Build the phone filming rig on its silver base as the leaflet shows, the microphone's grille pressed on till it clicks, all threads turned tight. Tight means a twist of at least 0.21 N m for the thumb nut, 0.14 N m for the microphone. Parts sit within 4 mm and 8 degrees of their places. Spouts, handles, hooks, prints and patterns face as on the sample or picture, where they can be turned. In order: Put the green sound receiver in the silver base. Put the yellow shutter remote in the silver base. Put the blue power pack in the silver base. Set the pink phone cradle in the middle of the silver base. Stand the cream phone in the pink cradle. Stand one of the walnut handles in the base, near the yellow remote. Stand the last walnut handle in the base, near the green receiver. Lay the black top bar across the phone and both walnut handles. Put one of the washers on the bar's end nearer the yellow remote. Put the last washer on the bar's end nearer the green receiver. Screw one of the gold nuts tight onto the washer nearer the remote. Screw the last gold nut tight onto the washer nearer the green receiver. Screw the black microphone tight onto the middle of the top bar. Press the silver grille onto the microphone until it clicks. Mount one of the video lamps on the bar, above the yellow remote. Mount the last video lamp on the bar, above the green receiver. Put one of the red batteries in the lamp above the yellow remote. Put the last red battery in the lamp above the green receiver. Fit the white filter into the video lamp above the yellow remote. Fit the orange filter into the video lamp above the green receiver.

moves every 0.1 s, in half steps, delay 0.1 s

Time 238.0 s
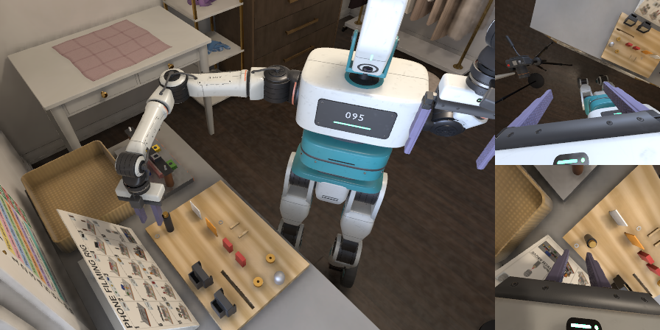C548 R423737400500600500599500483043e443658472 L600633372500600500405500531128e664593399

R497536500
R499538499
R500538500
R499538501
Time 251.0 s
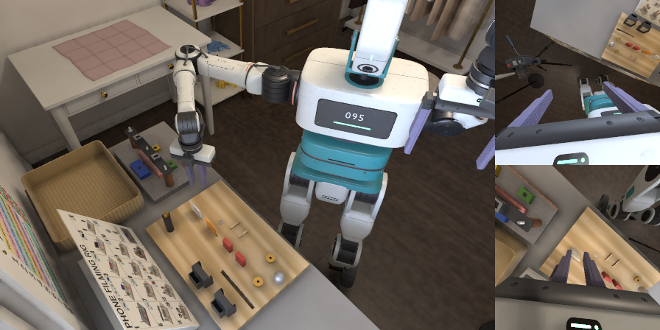C548 R461727426500600500595500469029e448656498 L600633372500600500405500531128e664593399

R552534450
R542544459499502499500
R530550471
R520552480
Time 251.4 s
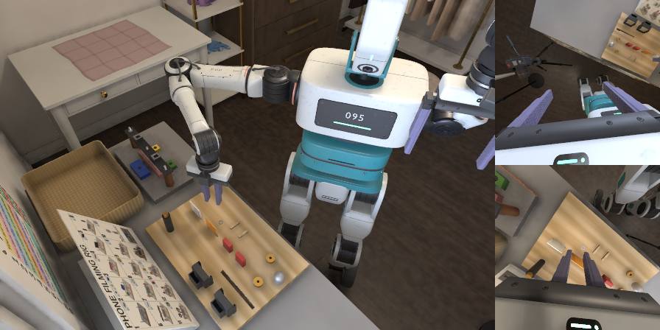C548 R472735416500600501594500467029e444658483 L600633372500600500405500531128e664593399

R511550486
R506548492
R503544494
R501540499
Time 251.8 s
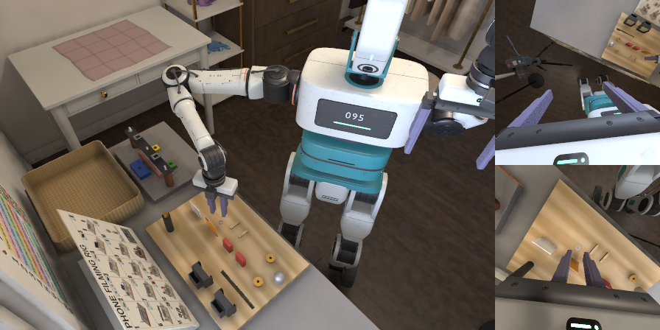C548 R474746413500600500594500467029e443661479 L600633372500600500405500531128e664593399

R501536501
R500528500
R500516500
hold
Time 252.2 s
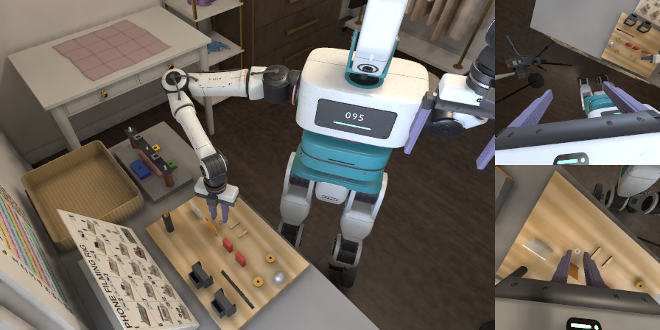C548 R474753413500600500594500466029e443662477 L600633372500600500405500531128e664593399

hold
R500500500
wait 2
R500512503500502500500
R501524504
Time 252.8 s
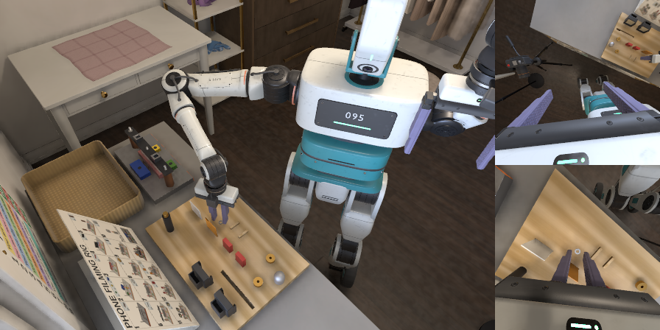C548 R474754413500600500594500466029e443663477 L600633372500600500405500531128e664593399

R501528504
R500522500
R500514500
hold
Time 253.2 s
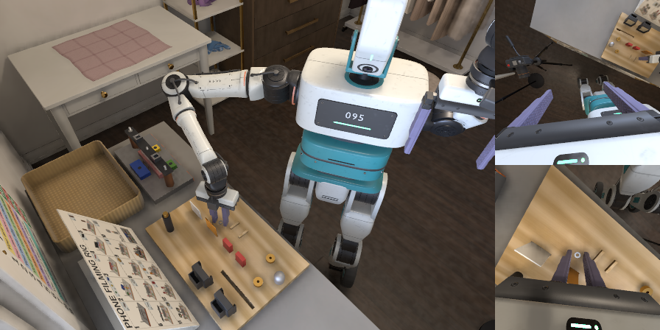C548 R475759413500600500594500466029e443664476 L600633372500600500405500531128e664593399

hold
hold
R499504501500500500481
hold
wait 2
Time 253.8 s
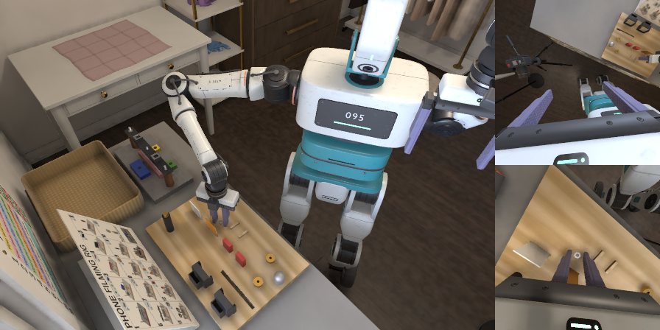C548 R475759413500600500594500466019e443664476 L600633372500600500405500531128e664593399

hold
hold
R501504501500500500495
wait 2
R499504501
hold
R499496501
R499484501
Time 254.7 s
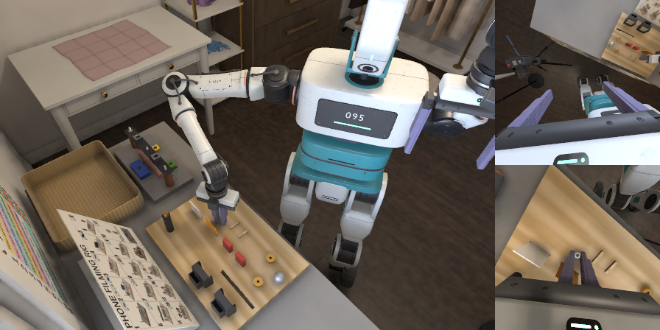C548 R475759414500600500594500466014e443664476 L600633372500600500405500531128e664593399

R497462500
R493442504
R481430515
R464426532
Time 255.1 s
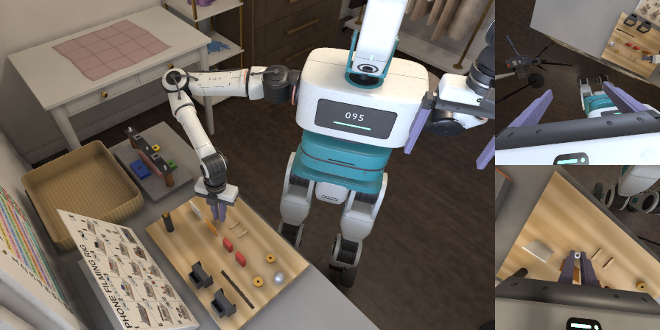C548 R473749414500600500594500466014e444660482 L600633372500600500405500531128e664593399

R447432546
R436448554
R430460560e527490580
R426464561e530496574
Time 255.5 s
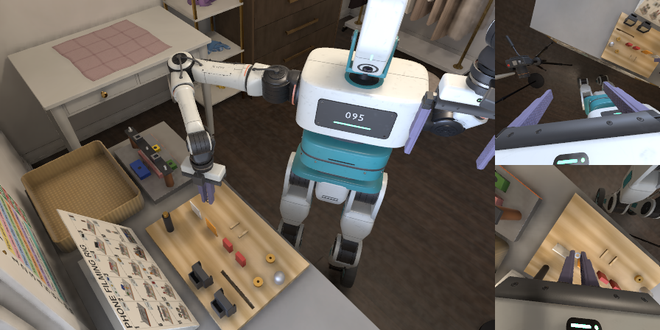C548 R461736425500600499594500466014e449656500 L600633372500600500405500531128e664594399

R426466561e532498567
R426466561e532498558
R426466561e531498548
R426466561e528500540
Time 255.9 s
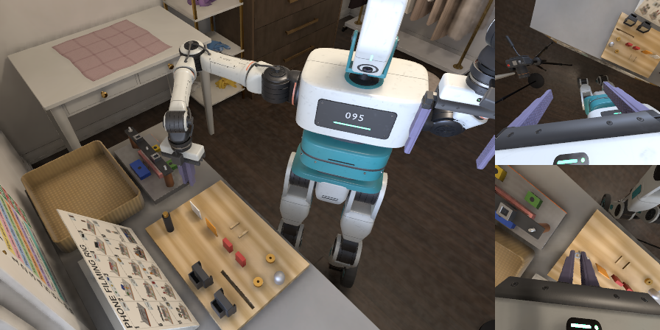C548 R445728438501600499594499466014e456656514 L600633372500600500405500531128e664593399

R426468561e524500533
R427474560e519500526
R439492552e514498517
R457520536e507502510
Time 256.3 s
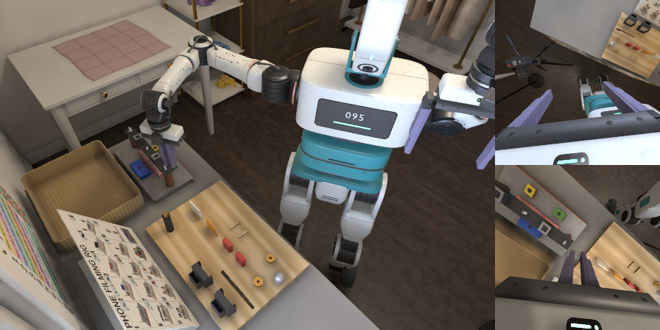C548 R429722451501600499594499466014e460656520 L600633372500600500405500531128e664593399

R476536521e504500504
R490536507
R499524501
hold
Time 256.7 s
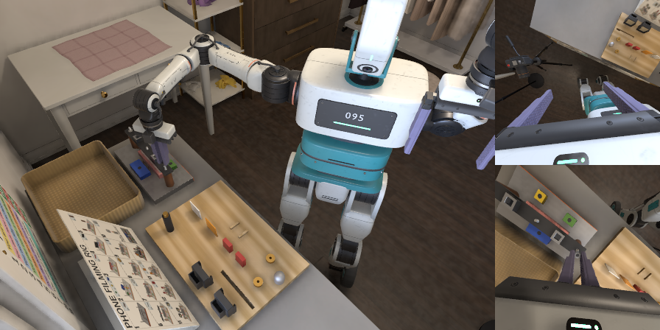C548 R424728455500600500594500466014e461655521 L600633372500600500405500531128e664593399

R500502500
hold
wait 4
R500504500
R500508500
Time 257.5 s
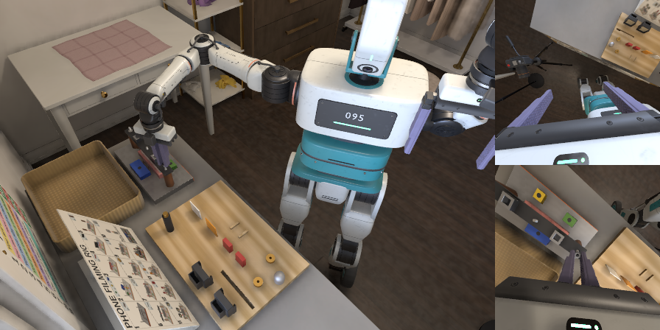C548 R424729455500600500594500466014e461655521 L600633372500600500405500531128e664593399

R500508500
R500508500
R500508500
R500506500
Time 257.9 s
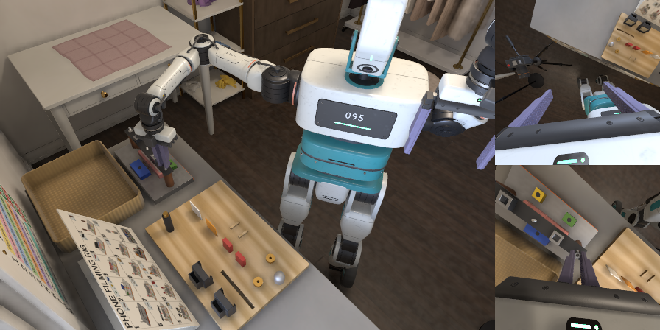C548 R424731455500600500594500466014e461655520 L600633372500600500405500531128e664593399

R500504500
R500504500
hold
hold
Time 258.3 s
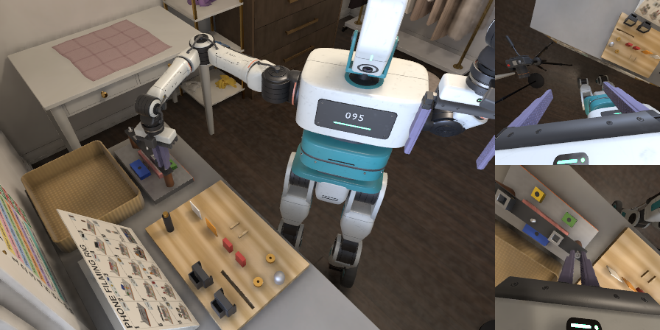C548 R424732455500600500594500466014e461655520 L600633372500600500405500531128e664593399

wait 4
R500496500
R500494500
R499496501
hold
